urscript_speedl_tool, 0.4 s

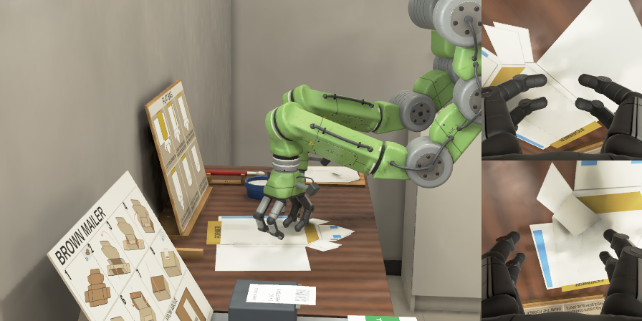R 117 575 1889, -11 99 -13, -2 -13 -99, 120, tips 18 -68 147, 18 68 147, -18 68 146, -18 -68 147. L 95 580 1695, -2 100 5, -72 2 -69, 40, tips 18 29 134, 18 -27 130, -18 -28 130, -18 28 130. Base. Camera 617, 0 24 97, 100 0 0

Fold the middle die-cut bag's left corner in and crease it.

speedl(in_tool([-0.030, -0.004, 0.009, -0.02, 0.13, -0.69]), a=5) # right
rq_move(13) # right
set_thumb([0.000, 0.000, 0.000]) # right
set_index([0.000, 0.000, 0.000]) # right
set_middle([0.000, 0.000, 0.000]) # right
set_ring([0.000, 0.000, 0.000]) # right
speedl(in_tool([0.037, -0.018, 0.000, -0.02, -0.05, -0.70]), a=5) # left
rq_move(196) # left
set_thumb([0.000, -0.018, -0.012]) # left
set_index([0.000, 0.025, -0.011]) # left
set_middle([0.000, 0.027, -0.012]) # left
set_ring([0.000, -0.027, -0.012]) # left
set_base([0.000, 0.000, 0.000])
